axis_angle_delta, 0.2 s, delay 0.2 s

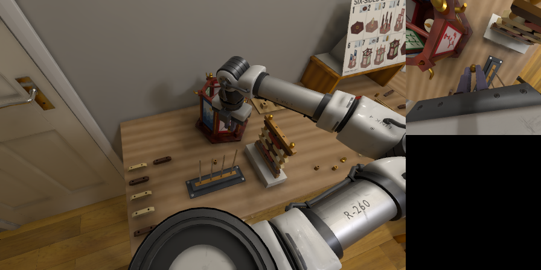R 665 -92 190, 12 -9 -99, -61 -79 0, 12. Base. Head 0 52. Camera 245 0 679, 62 0 -79, 0 -100 0

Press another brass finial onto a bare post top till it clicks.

position: 6.0 3.0 7.7; rotation: 0.04 0.16 -0.99 0.5; gripper: 0.0
base: 0.0 0.0 0.0
head: -0.1 -0.1
